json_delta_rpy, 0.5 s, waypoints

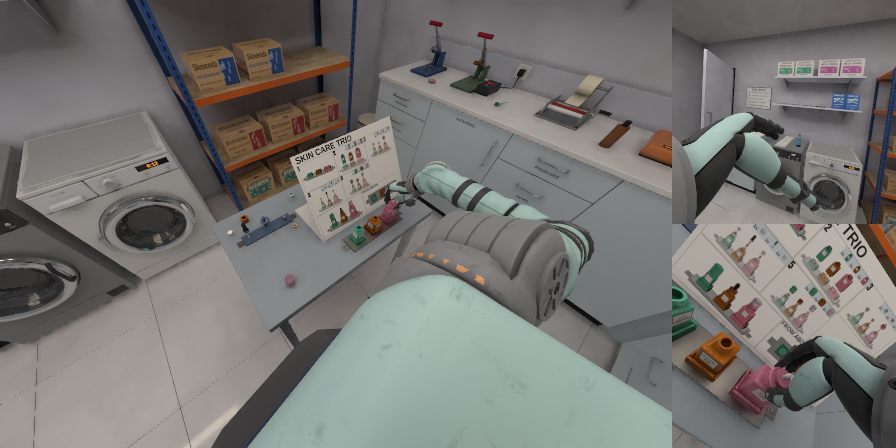R 252 -597 90, -1 0 -100, 97 -23 -1, 25, tips 13 21 104, 20 59 106, 5 59 106. L 285 453 470, 65 -61 -46, -76 -51 -40, 81, tips 13 10 103, 18 -89 104, 3 -89 105. Base. Head -49 51. Camera 45 -57 655, 41 -47 -78, -75 -66 1

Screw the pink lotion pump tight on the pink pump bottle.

{"right": {"position": {"x": -0.9, "y": -0.2, "z": -0.3}, "rotation": {"roll": -0.2, "pitch": -0.2, "yaw": -56.0}, "grip": 0.13, "thumb": {"thumb_x": 1.3, "thumb_y": 18.4, "thumb_z": -5.7}, "index": {"index_x": -1.6, "index_y": -11.6, "index_z": -3.2}, "middle": {"middle_x": -0.3, "middle_y": -11.2, "middle_z": -4.0}}, "left": {"position": {"x": -0.6, "y": -0.6, "z": 0.3}, "rotation": {"roll": 0.0, "pitch": -0.1, "yaw": 0.0}}, "base": {"forward": -0.1, "left": -0.1, "turn_left": 0.0}, "head": {"pan": 0.1, "tilt": 0.0}}
